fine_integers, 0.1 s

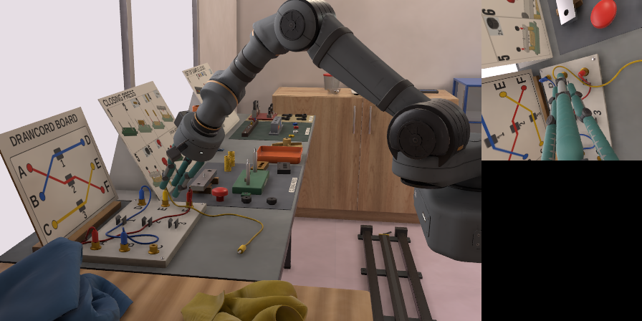R 695 -172 73, 50 -33 -80, -82 -49 -31, 25. Base. Camera 297 1024 457, 18 -95 -25, -98 -19 0
69496,-17176,7330,25112,-15779,9895,2512,0,0,0

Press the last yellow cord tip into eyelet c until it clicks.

69275,-17084,7811,25131,-16007,9684,2512,1,-2,0
